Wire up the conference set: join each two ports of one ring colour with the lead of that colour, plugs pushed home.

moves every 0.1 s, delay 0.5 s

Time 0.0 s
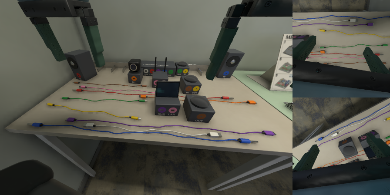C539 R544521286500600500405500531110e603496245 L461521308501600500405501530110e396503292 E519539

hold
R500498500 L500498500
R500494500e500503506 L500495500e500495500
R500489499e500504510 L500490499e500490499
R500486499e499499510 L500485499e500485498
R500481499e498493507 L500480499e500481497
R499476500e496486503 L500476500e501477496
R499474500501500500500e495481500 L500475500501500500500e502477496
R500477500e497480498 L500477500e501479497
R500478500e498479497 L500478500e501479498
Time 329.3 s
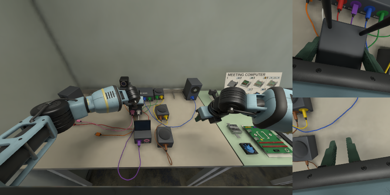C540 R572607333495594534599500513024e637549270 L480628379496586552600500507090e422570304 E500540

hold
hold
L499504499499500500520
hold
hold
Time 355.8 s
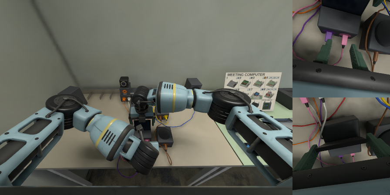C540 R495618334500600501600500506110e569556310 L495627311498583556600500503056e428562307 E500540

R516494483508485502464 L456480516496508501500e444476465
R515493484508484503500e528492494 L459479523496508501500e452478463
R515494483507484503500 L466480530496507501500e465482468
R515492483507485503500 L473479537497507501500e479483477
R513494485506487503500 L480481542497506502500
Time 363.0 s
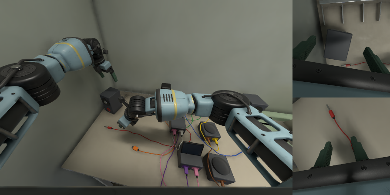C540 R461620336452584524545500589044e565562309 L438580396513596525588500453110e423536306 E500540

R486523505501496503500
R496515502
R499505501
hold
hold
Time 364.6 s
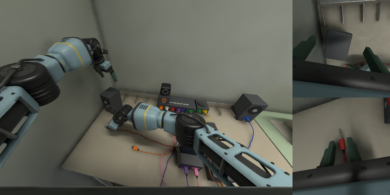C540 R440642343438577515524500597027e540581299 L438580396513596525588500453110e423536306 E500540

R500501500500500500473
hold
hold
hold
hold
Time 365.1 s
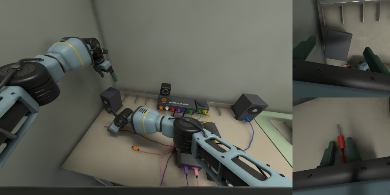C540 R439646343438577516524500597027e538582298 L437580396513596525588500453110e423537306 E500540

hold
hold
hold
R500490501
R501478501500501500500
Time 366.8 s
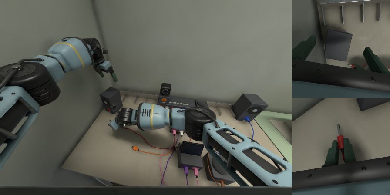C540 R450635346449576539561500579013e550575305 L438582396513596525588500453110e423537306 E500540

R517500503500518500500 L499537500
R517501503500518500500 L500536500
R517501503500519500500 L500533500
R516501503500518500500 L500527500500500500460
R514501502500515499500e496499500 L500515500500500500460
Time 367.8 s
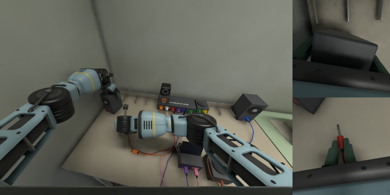C540 R468636350485576563597500524013e551581302 L437620397512596525589500455090e427558307 E500540

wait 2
L505498499500496500500
L510497498500492500500
L515497497500489500500
L518497495500487500500
L520497494500486500500
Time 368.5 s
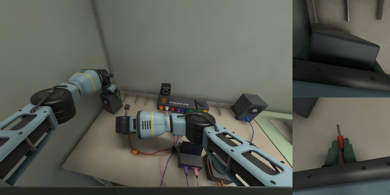C540 R469636350488576563598500518013e550579303 L437620397512596525589500455090e427558307 E500540

L519497495500486500500
L519497495500485500500
L519497494500485500500
L520497494500485500500
L520498494500486500500
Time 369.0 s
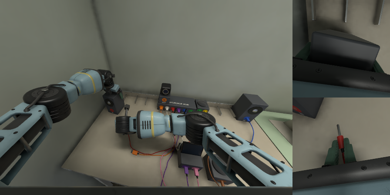C540 R469636350488576563598500518013e550579303 L444620395507596527597500474090e423555306 E500540

L518499494500487500500
L515500495500488500500
L513502496500490500500
L511504496500492500500
L507504497500495500500
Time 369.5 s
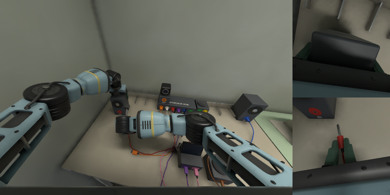C540 R469636350488576563598500518013e550579303 L455620393499596528600500501090e427553307 E500540

hold
hold
hold
R499501507
R498504514
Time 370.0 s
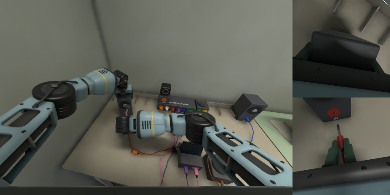C540 R469636351488576563598500518013e550579303 L460620391495596527598500517090e431552308 E500540

R497505516
R497504515
R499502509500501500500
hold
hold
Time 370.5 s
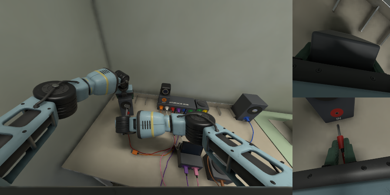C540 R469637352488576563598500518013e549580303 L461620391495596528598500518090e431552308 E500540

hold
R500500502
R501500504
hold
hold
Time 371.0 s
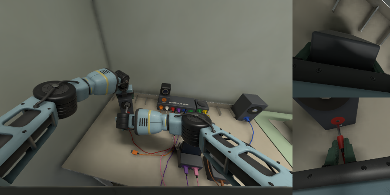C540 R468638357489577563598500517013e547580302 L461620391495596528598500518090e431552308 E500540

hold
R499500505
R499499510
R499499512
R499500513
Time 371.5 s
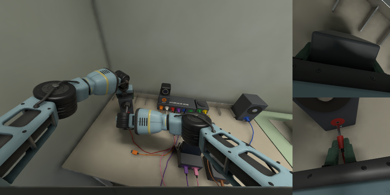C540 R468638358489577563598500518013e547580302 L461620391495596528598500518090e431552308 E500540

R498501511
R499501511
R500501512 L501505497498501500500
R502501512501501500500 L502506495
R503501514502501500500 L504507493497501500500
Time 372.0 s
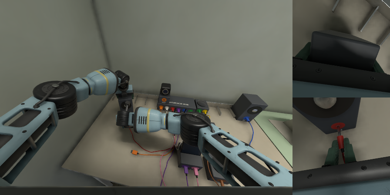C540 R467638362489577563598500517013e544579302 L461620391495596528598500518090e431552308 E500540

R504501516 L505508491496501500500
R505500516 L506509489495501500500
R506500515502502499500 L506509488
hold
L505510489
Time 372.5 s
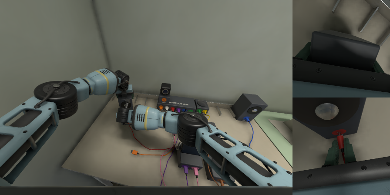C540 R467638365489577563598500517013e542579301 L461620392495596528598500518090e431552308 E500540

hold
hold
R503500508502501500500 L502509494496500500500
R501501503501501500500 L499507497497500500500
R500501500500500500500 L497506499499500500500
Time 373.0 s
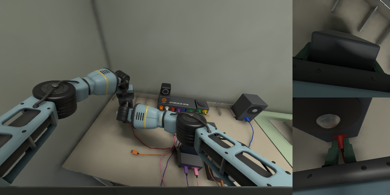C540 R467638367489577563599500517013e541578301 L461620391495596529598500518090e431552308 E500540

R499501498 L496504500500500500500
R499501497 L496504501
hold
hold
R499501498500500500511
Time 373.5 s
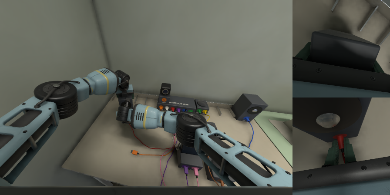C540 R467638367489577563599500517013e541578301 L461620391495596527598500518090e432552308 E500540

hold
hold
hold
R500499499
R501491493
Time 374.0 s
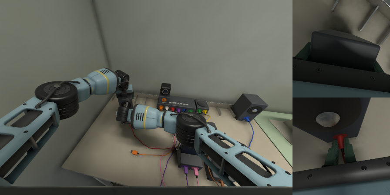C540 R466638366489577563599500517022e541578301 L461620391495596527598500518090e432552308 E500540

R503483487 L498503501501500500500
R508477487
R515474490499501500540 L498503500
R524469498499502500540
R532467504499502500540 L497503501501501500500
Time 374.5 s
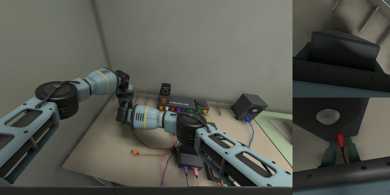C540 R467637365489577563599500517024e542578301 L461620391495596527598500518090e432552308 E500540

R536466507499502500540 L493501502501504500500
R536466509499502499533e534478507 L488499503501507500500
R536467510499502499500 L482498504501511500500
R536467511498503500500 L479498505501513500500
R537470514498504500500 L479498505501514500500
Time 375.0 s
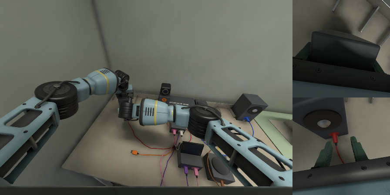C540 R479619362490577563599501515064e556572307 L460620391495596527598500518090e432552308 E500540

R538472518498504499500 L480498505500514500500
R539477522498505499500 L480498504500514500500
R539480525497506500500 L481498504500513500500
R538484529497508500500 L484499502500510500500
R537487531497508500500 L489500501500507500500
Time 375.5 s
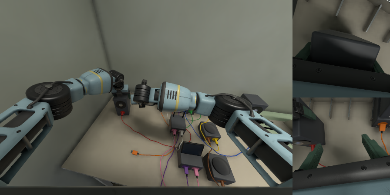C540 R499602368494579562600500509090e574561309 L452620393501596527600500497090e426553307 E500540

R536490533496508500500 L494501500
R536491535496509500500 L498500500500502500500
R535493535497509500500
R532494533497508500500
R524502525498506500500
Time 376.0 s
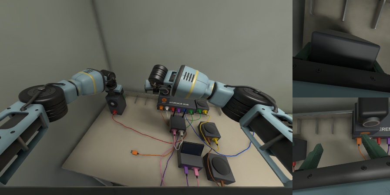C540 R517593382501582558600500498090e581555308 L444620394506596527598500479090e422555306 E500540

R514510515499504500500
R507509506
R502503502
hold
hold
